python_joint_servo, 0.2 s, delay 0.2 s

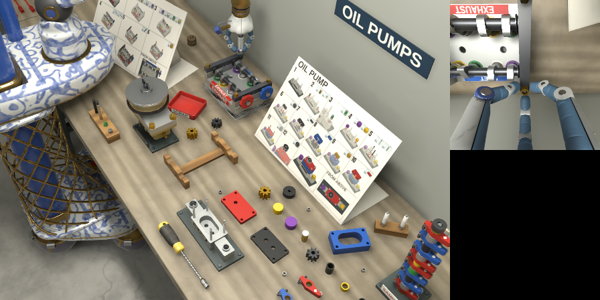R joints 30 55 13 71 -13 55 -75, 594 -223 119, -1 0 -100, 50 87 0, 20, tips 0 -18 146, 15 9 146, -16 10 147. Torso joints 583. Base. Camera -246 -1434 1236, 36 56 -74, 84 -54 1
arm.servo_j([0.518, 0.964, 0.220, 1.237, -0.223, 0.968, -1.310])
arm.gripper.move(0.020)
arm.move_thumb(0.000, -0.018, 0.146)
arm.move_index(0.015, 0.009, 0.146)
arm.move_middle(-0.016, 0.010, 0.147)
torso.move(0.583)
base.move(0.000, 0.000, 0.000)

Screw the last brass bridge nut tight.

arm.servo_j([0.627, 0.994, 0.417, 1.238, -0.416, 0.998, -2.109])
arm.move_middle(-0.015, 0.009, 0.146)
